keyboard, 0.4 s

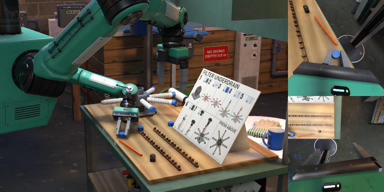R 87 343 1318, 0 100 0, 53 0 -85, 110. L -98 661 1695, -16 64 -75, -98 -1 20, 26. Base. Camera 698, 0 28 96, 100 1 0

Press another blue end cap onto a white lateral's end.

L> a3 r46 w7 i7 e2 l1 x26
